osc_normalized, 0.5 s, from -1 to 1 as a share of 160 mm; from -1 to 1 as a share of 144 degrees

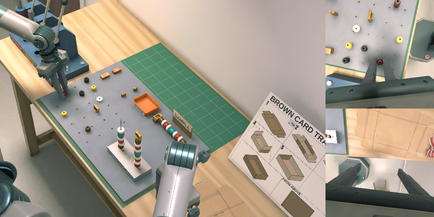R 463 -439 273, 0 0 -100, 0 -100 0, 128. L 488 352 33, 11 -23 -97, -91 -42 0, 20. Base. Camera -8 -986 1480, 40 54 -74, 84 -54 5

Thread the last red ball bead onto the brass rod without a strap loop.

[-0.001, 0.003, 0.002, 0.000, 0.000, 0.000, -1.00, 0.061, -0.393, 0.470, 0.000, 0.000, 0.000, 1.00, 0.000, 0.000, 0.000]
